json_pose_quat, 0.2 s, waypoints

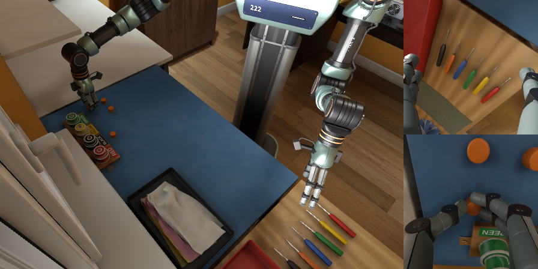R 407 -631 20, 7 -2 -100, 31 95 0, 7, tips 0 -12 144, 12 8 145, -12 17 146. L 534 235 165, 40 0 -92, -92 0 -40, 126, tips 0 75 145, 12 -74 147, -12 -74 147. Base. Camera 1006 56 837, -61 -19 -77, -36 93 5
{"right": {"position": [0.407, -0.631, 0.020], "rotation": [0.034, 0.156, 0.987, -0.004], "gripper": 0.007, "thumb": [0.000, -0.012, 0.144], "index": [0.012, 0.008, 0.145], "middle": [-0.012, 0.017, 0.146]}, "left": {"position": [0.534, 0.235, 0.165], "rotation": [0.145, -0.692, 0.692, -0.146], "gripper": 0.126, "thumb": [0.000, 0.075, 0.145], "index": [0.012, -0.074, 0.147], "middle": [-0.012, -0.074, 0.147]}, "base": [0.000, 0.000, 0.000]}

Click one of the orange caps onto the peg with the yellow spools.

{"right": {"position": [0.408, -0.630, 0.025], "gripper": 0.000, "thumb": [0.000, 0.005, 0.136], "index": [0.012, -0.001, 0.141], "middle": [-0.012, -0.001, 0.139]}, "left": {"rotation": [0.145, -0.692, 0.692, -0.147], "index": [0.012, -0.073, 0.146]}}
